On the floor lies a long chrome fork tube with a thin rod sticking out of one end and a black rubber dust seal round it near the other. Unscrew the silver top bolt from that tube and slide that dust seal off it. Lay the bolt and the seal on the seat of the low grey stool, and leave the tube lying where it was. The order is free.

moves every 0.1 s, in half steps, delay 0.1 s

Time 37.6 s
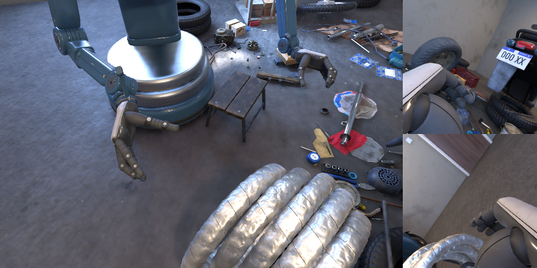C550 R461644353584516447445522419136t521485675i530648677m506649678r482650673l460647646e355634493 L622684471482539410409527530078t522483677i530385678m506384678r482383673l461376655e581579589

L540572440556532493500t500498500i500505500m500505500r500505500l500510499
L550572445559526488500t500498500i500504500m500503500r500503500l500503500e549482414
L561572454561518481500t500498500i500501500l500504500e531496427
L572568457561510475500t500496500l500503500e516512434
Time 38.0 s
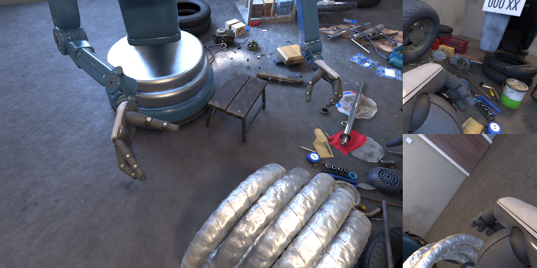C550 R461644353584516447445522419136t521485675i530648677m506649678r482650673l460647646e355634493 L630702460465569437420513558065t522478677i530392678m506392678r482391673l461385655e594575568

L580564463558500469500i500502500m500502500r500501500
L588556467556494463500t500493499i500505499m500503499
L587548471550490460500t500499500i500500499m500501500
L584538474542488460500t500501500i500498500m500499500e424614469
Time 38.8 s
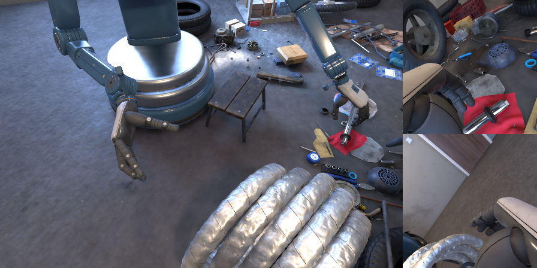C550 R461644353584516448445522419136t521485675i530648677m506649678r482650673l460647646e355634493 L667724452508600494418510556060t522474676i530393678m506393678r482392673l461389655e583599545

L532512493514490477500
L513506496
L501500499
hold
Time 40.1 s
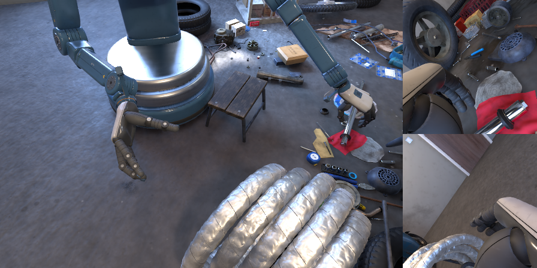C550 R461644353584515448445522419136t521485675i530648677m506649678r482650673l460647646e355634493 L673726451520598503416516553060t521474676i530393678m506393678r482392673l461389655e574609534

R499504501e501508499 L500504500e502506493
R499512501e501514499 L500510500e500514494
R499512501e501514499 L499510501e500514497
Re501506499
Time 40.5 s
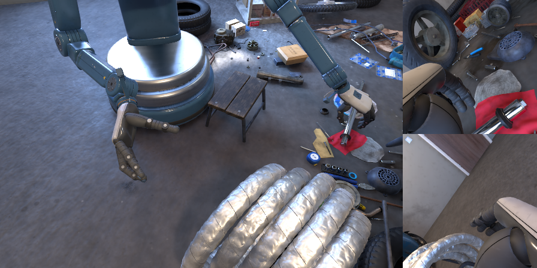C550 R461646353584516448445522419136t521485675i530648677m506649678r482650673l460647646e355636493 L674728451520598503416516553060t521474676i530393678m506393678r482392673l461389655e574610534

hold
hold
L500496500
hold
L500500500t500503500i500497500m500497500r500497500l500497500
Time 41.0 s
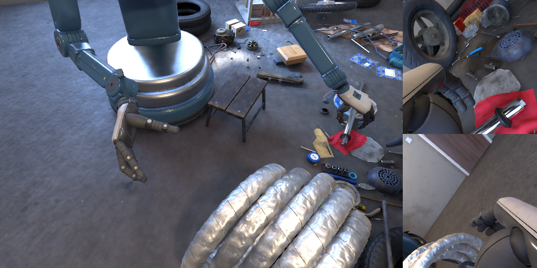C550 R461646353584515448445522419136t521485675i530648677m506649678r482650673l460647646e355636493 L674728451520598503416516553060t521474676i530393678m506393678r482392673l461389655e574611534

L499512499498500504500t500507500i500493500m500493500r500493500l500493500
L497528497497502505500t500510500i500490500m500490500r500490500
L496542496494502508500t500511500i500489500m500489500r500489500l500490500
L493544498494500508500t500508500
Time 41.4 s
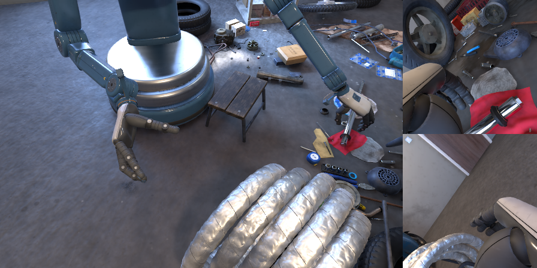C550 R461646353584516448445522419136t521485675i530648677m506649678r482650673l460647646e355636493 L673733450517598502417514553077t521482676i530384678m506384678r482384673l461382655e575610530

L490538504
L487530506l500499500
L485526508500500500500
L490518507
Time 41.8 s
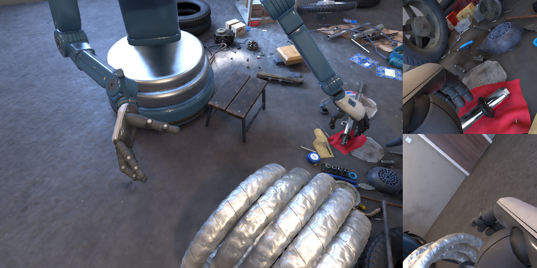C550 R461646353584515448445522419136t521485675i530648677m506649678r482650673l460647646e355636493 L671742451514599499416512553088t521488676i530379678m506379678r482378673l461375655e573611519

L491514508
L493508504
hold
hold
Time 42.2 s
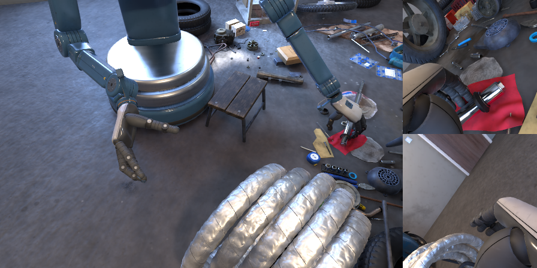C550 R460646353584515448445522419136t521485675i530648677m506649678r482650673l460647646e355636493 L670745451514599499416512553088t521488676i530379678m506379678r482378673l461375655e571612514

hold
hold
Lt501497500i500502500m500502500r500502500l500503500
Lt501495500i500505500m500505500r500505500l500505500
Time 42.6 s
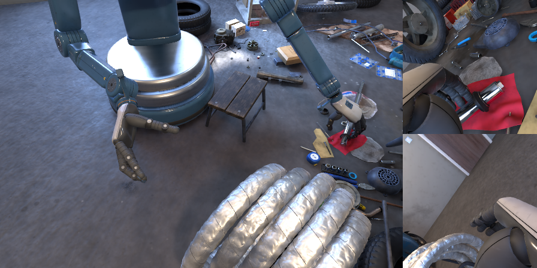C550 R460646353584515448445522419136t521485675i530648677m506649678r482650673l460647646e355636493 L669745451513599500416511553087t521487676i530379678m506379678r482378673l461375655e572611514

Lt501495500l500505500
L501498501t501495500i500505500m500505500r500505500l500505500
Lt501494500i500505500m500505500r500505500l500505500
Li500505500m500501500r500505500l500505500
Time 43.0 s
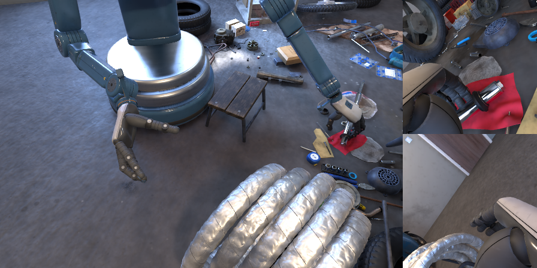C550 R461646353584515448445522419136t521485675i530648677m506649678r482650673l460647646e355636493 L669745452513599500416511553080t520485676i530384678m506384678r482384673l461383655e572611514

Li500499500m500499500r500505500l499505500
Lr500505500l500505500
Lt501494501r500499500l500505500
Lr500499500l500505500
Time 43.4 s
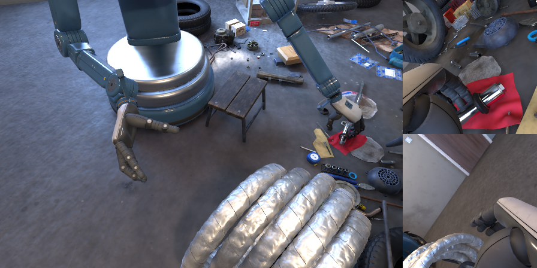C550 R461646353584515448445522419136t521485675i530648677m506649678r482650673l460647646e355636493 L669745452513599500416511553079t520485676i530385678m506384678r482389673l461389655e572611514

Lt501493500l500505500
Ll500505500
Ll500505500
Ll500505500
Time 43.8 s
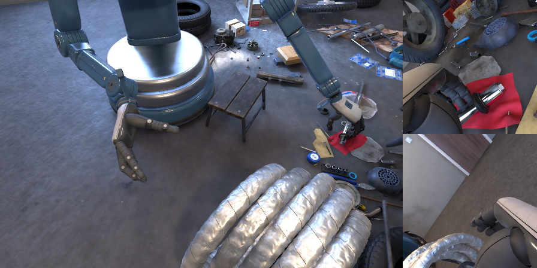C550 R461646353584515448445522419136t521485675i530648677m506649678r482650673l460647646e355636493 L669745452512599500416510553078t520484676i530384678m506384678r482387673l461396655e572611514

Ll500505500
Lt501493500l500505500
Ll500505500
Ll500505500
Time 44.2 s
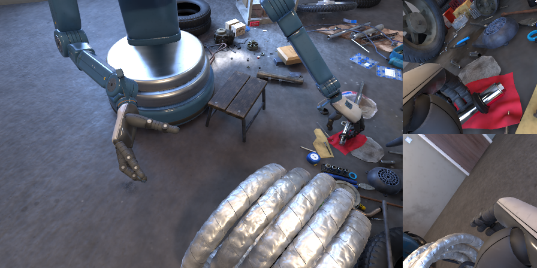C550 R461646353584515448445522419136t521485675i530648677m506649678r482650673l460647646e355636493 L669745452512599500416510553078t520484676i530384678m506384678r482387673l461402655e572611514

Ll500505500
Lt502497500i500501500l499489501
Lt502491500i500503500m500502500r500501500l500481500
Li500504500
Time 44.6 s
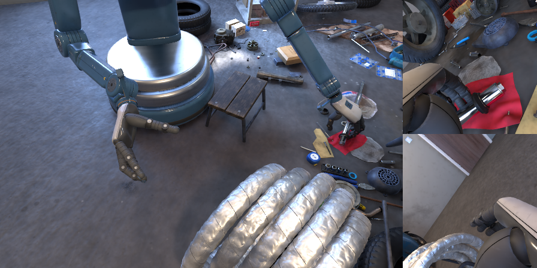C550 R461646353584515448445522419136t521485675i530648677m506649678r482650673l460647646e355636493 L669745452512599500416510553078t520484676i530385678m506384678r482387673l460399656e572611514

Lt502489500i500504500m500502500
Lt502488500i500504500m500502500l500499500
Lt502486499m500503499
Lt502485499i500504500r500502500
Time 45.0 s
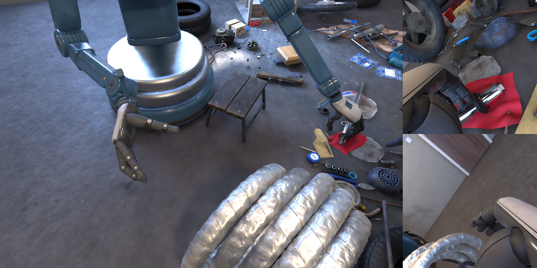C550 R461646353584515448445522419136t521485675i530648677m506649678r482650673l460647646e355636493 L669745452512599501416510553074t520483677i530389678m506387678r482387673l461387655e572611515

Lt502484499i500504500m500503500l500499500
Lt502483499i500504499r500502500l500499500
Lt501487499i500506499m500504500r500502500
Lt502486498i500507499m500505499r500502500
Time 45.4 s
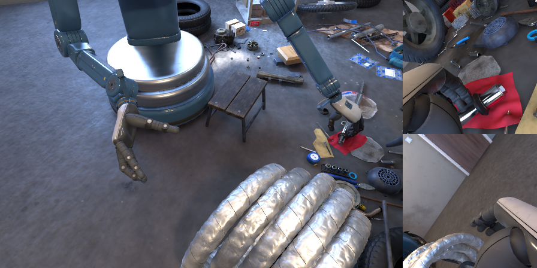C550 R461646353584515448445522419136t521485675i530648677m506649678r482650673l460647646e355636493 L669745452512599500416510553058t521470676i530393678m506390678r482389673l461387655e572611514

Lt501489498i500508499m500506499r500502500
Lt501490498i500508499m500506499r500503499
Lt500492499i500507499m500505500
Lt500493499i500507499m500505500r500502500
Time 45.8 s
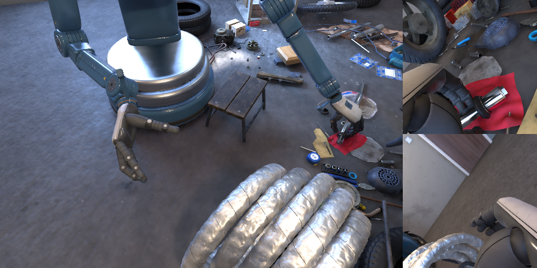C550 R461646353584515448445522419136t521485675i530648677m506649678r482650673l460647646e355636493 L669745451514599500416512553036t522456674i530400677m506397676r482392672l461387655e571612513

Lt500493499i500507499m500505500r500502500
Lt500493499i500506500m500505500
Lt501492498i500507499m500505499r500502500
Lt501490498i499508499m500505500r500502500
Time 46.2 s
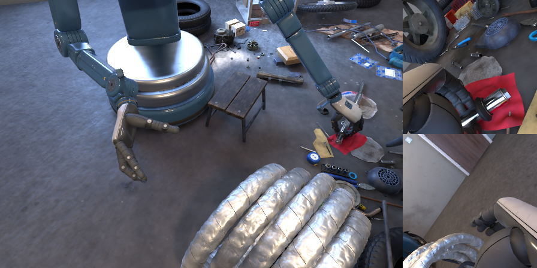C550 R461646353584515448445522419136t521485675i530648677m506649678r482650673l460647646e355636493 L670745452514599499416512553026t522451674i530406677m506403677r482394672l461387655e571612513

Lt501488497i499509498m500505499r500502500
Lt501487496i499510498m500505499r500502500
Lt501485496i500511498m500506499r500502500
Lt501484495i500512497m500507499r500503500
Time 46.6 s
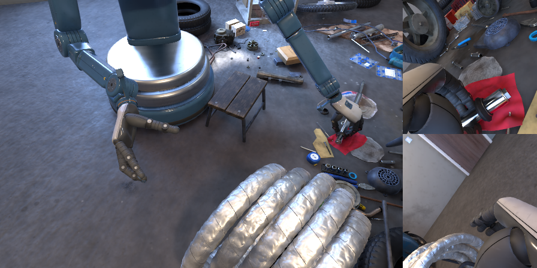C550 R461646353584515448445522419136t521485675i530648677m506649678r482650673l460647646e355636493 L670745452514599499416512553024t522451674i529407677m506404677r482397672l461387655e571612513

Lt502483495
Lt502482494i499513497m500508498r500503500
hold
hold
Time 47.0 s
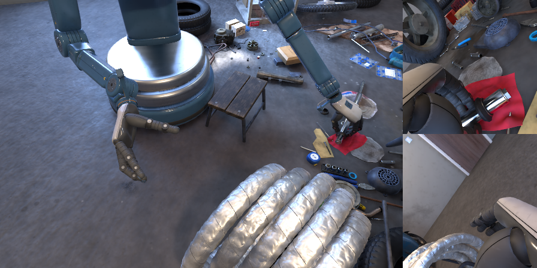C550 R461646353584515448445522419136t521485675i530648677m506649678r482650673l460647646e355636493 L670745452514599499416512553024t522451674i530407678m506405678r482400672l461387655e571612513

Li500513496r500502500
L499494501
L498486504499500501500
L497478505497500503500t502481494r500502500
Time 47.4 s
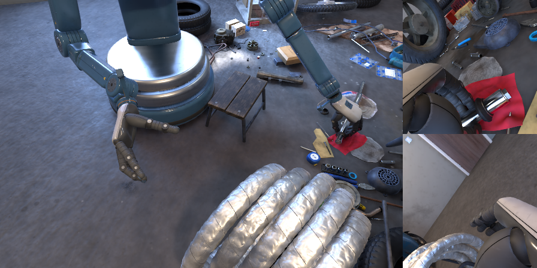C550 R461646353584515448445522419136t521485675i530648677m506649678r482650673l460647646e355636493 L670745452514599499416512553024t522451674i530407678m505405678r482402672l461387655e571612514

L497464508496502504500
L492452509491504505500
L485442519491506508500
L472444528494508511500
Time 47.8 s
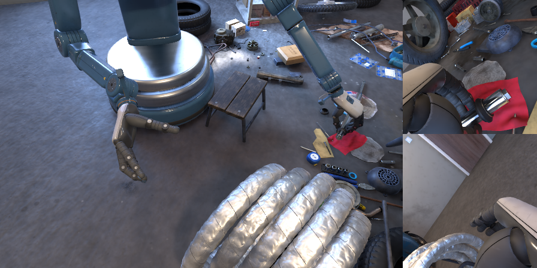C550 R461646353584515448445522419136t521485675i530648677m506649678r482650673l460647646e355636493 L669739454511599496417512554024t522452675i530408677m505405678r482403672l461387655e574611528

L455458540498514513500
L436474552502522514500
L426484561505526514500t502479493i499513496m501508497r500503499
L420486563508526515500
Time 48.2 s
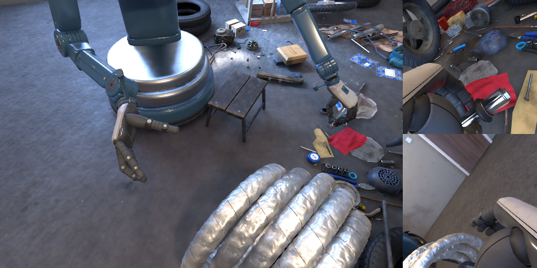C550 R460646353584515448445522419136t521485675i530648677m506649678r482650673l460647646e355636493 L658732463503600495423506564024t522452675i530408677m505405678r482403672l461387655e582602550

L418490568509526513500
L418490568509526513500
L420494569509526510500
L423498566511524509500
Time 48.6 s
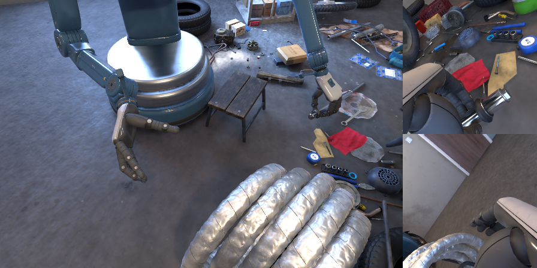C550 R461646353584515448445522419136t521485675i530648677m506649678r482650673l460647646e355636493 L641731477496600502436496577024t522452675i530408677m506406678r482404672l461387655e589589563

L426504564511522509500r500501500
L435508556511520506500
L446520545510516502500
L459528532509512498500
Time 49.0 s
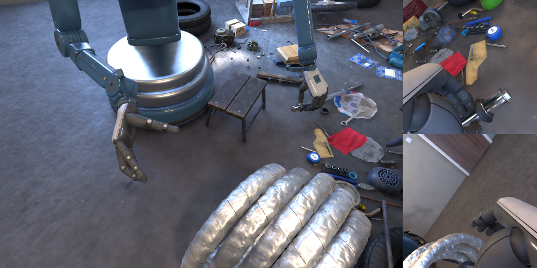C550 R461646353584515448445522419136t521485675i530648677m506649678r482650673l460647646e355636493 L627734491494599510449488585024t522452675i530408677m506406678r482404672l461387655e591581570

L470532521507506496500
L481530512504504496500
L491524505503502495500
L496516501
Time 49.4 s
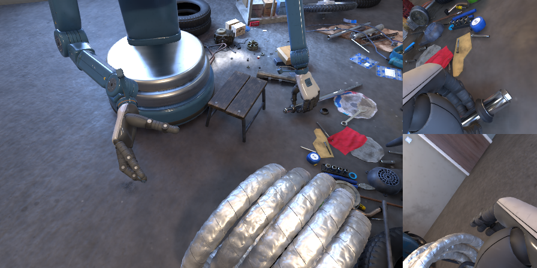C550 R461646353584515448445522419136t521485675i530648677m506649678r482650673l460647646e355636493 L622742495498599515453486587024t522452675i530408677m506406678r482404672l461387655e587586572

L497510500500498497500
L499504499500498497500
L499500501
L500496500
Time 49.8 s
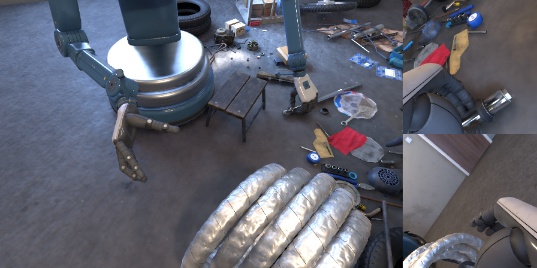C550 R461646353584515448445522419136t521485675i530648677m506649678r482650673l460647646e355636493 L621745495500599516452486587024t522452675i530408677m506406678r482404672l461387655e583591572

hold
hold
hold
L500496500t501489497i500507499m500504499r500501500
Lt500501500i500501500m500501500r500501500
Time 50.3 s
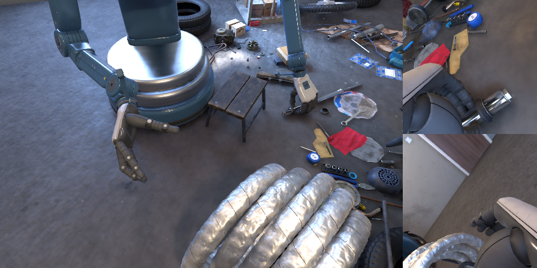C550 R461646353584515448445522419136t521485675i530648677m506649678r482650673l460647646e355636493 L621745495500599516452486587024t522452675i530408677m506406678r482404672l461387655e583591572

L500496500500500500500i500499500m500499500r500499500l500499500
hold
Lt500499500i500499500m500498500r500498500l500498500
Lt500500499i500498500m500498500r500498500l500498500
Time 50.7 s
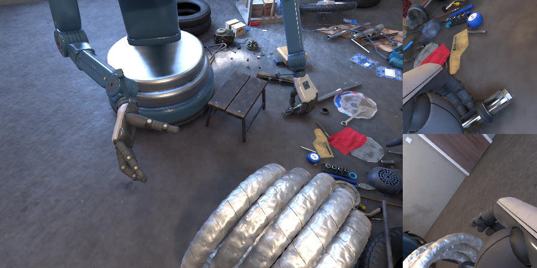C550 R461646353584515448445522419136t521485675i530648677m506649678r482650673l460647646e355636493 L622745495500599516452486587028t522455676i530406678m506405678r482403672l461386655e583591572

Lt500504500i500495500m500495500r500495500l500495500
Lt499511500i500494500m500495500r500494500l500495500
Lt499512501i500496500m500497500r500496500
Lt499508501r500499500l500500499
Lt500503501r500502500l500501500
